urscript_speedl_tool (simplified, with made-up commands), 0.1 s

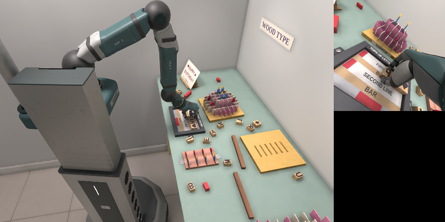R 87 798 848, 1 100 8, 99 -2 16, 15, tips 16 27 124, 15 68 125, 7 45 62. Base. Camera 824, -4 66 75, 100 5 0

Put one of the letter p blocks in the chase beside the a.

speedl(in_tool([0.000, 0.000, 0.000, 0.00, 0.00, 0.00]), a=5)
rq_move(255)
set_thumb([-0.010, -0.090, 0.020])
set_index([-0.020, 0.090, 0.020])
set_middle([0.000, 0.000, 0.000])
set_base([0.000, 0.000, 0.00])
